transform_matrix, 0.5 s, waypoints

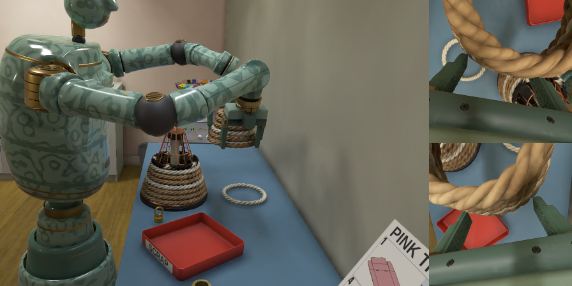R 571 -161 273, -5 27 -96, 98 20 0, 91. L 541 -17 268, 5 -26 -97, -98 -21 1, 92. Base. Camera 438 -1167 598, 6 95 -31, 100 -4 6
right matrix: -0.193 0.980 -0.050 0.571 0.942 0.199 0.269 -0.161 0.273 0.005 -0.962 0.273; gripper: 0.091
left matrix: 0.203 -0.978 0.046 0.541 -0.944 -0.208 -0.257 -0.017 0.261 0.009 -0.965 0.268; gripper: 0.092
base: 0.000 0.000 0.000

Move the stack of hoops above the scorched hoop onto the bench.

right matrix: -0.224 0.972 -0.065 0.621 0.927 0.233 0.293 -0.188 0.300 0.005 -0.954 0.135; gripper: 0.088
left matrix: 0.234 -0.970 0.069 0.588 -0.926 -0.244 -0.288 -0.064 0.297 0.004 -0.955 0.132; gripper: 0.088
